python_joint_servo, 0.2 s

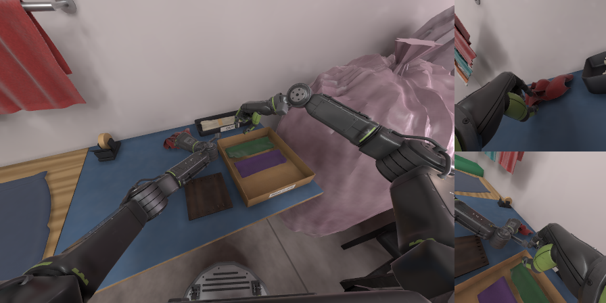R joints 78 41 -71 84 108 -50 -19, 569 -82 996, 0 37 -93, 56 77 31, 12, tips 15 27 124, 15 66 126, 6 44 74, -10 40 66, -21 39 59. L joints 53 1 -61 44 -32 -86 107, 686 194 818, 47 46 -76, -40 -65 -64, 12, tips 15 -28 124, 15 -66 125, 6 -44 74, -10 -40 66, -21 -39 60. Torso joints 384. Base. Head -3 46. Camera 104 -5 1354, 69 -3 -72, -5 -100 0
right.servo_j([1.365, 0.721, -1.245, 1.466, 1.888, -0.869, -0.340])
right.gripper.move(0.012)
right.move_thumb(0.015, 0.027, 0.124)
right.move_index(0.015, 0.066, 0.126)
right.move_middle(0.006, 0.044, 0.074)
right.move_ring(-0.010, 0.040, 0.066)
right.move_little(-0.021, 0.039, 0.059)
left.servo_j([0.932, 0.019, -1.066, 0.767, -0.562, -1.498, 1.860])
left.gripper.move(0.012)
left.move_thumb(0.015, -0.028, 0.124)
left.move_index(0.015, -0.066, 0.125)
left.move_middle(0.006, -0.044, 0.074)
left.move_ring(-0.010, -0.040, 0.066)
left.move_little(-0.021, -0.039, 0.060)
torso.move(0.384)
base.move(0.000, 0.000, 0.000)
head.move(-0.050, 0.804)

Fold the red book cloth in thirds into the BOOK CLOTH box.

right.servo_j([1.364, 0.720, -1.245, 1.464, 1.888, -0.869, -0.341])
right.move_thumb(0.016, 0.027, 0.125)
right.move_index(0.015, 0.065, 0.126)
right.move_middle(0.006, 0.043, 0.074)
right.move_little(-0.021, 0.040, 0.059)
left.servo_j([0.930, 0.012, -1.067, 0.747, -0.565, -1.487, 1.872])
left.move_thumb(0.016, -0.027, 0.125)
left.move_index(0.015, -0.065, 0.125)
left.move_middle(0.006, -0.043, 0.074)
head.move(-0.052, 0.804)
